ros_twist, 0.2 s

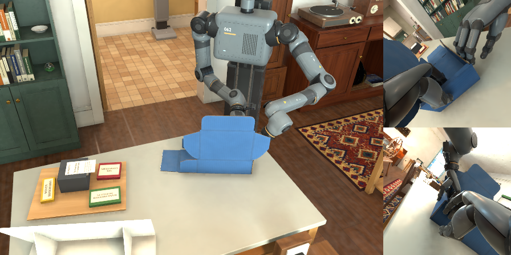R 461 121 847, 51 18 -84, 79 30 54, 29, tips 16 23 124, 26 71 125, 6 66 124, -15 71 121. L 568 186 849, 2 1 -100, -26 97 1, 5, tips 16 -35 123, 24 -57 124, 6 -56 124, -14 -43 56. Base. Camera 1755 355 1829, -76 -28 -58, -36 93 1

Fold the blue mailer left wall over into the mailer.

right_twist: {linear: {x: 0.000, y: 0.000, z: 0.000}, angular: {x: 0.00, y: 0.00, z: 0.00}}
right_gripper: {position: 0.034}
right_thumb: {thumb_x: 0.000, thumb_y: 0.000, thumb_z: 0.000}
right_index: {index_x: 0.000, index_y: 0.000, index_z: 0.000}
right_middle: {middle_x: 0.000, middle_y: 0.006, middle_z: 0.000}
right_ring: {ring_x: 0.000, ring_y: 0.000, ring_z: 0.000}
left_twist: {linear: {x: 0.000, y: 0.000, z: 0.000}, angular: {x: 0.00, y: 0.00, z: 0.00}}
left_gripper: {position: 0.000}
left_thumb: {thumb_x: 0.000, thumb_y: 0.000, thumb_z: 0.000}
left_index: {index_x: 0.000, index_y: 0.000, index_z: 0.000}
left_middle: {middle_x: 0.000, middle_y: 0.000, middle_z: 0.000}
left_ring: {ring_x: 0.000, ring_y: 0.000, ring_z: 0.000}
cmd_vel: {linear: {x: 0.000, y: 0.000}, angular: {z: 0.00}}
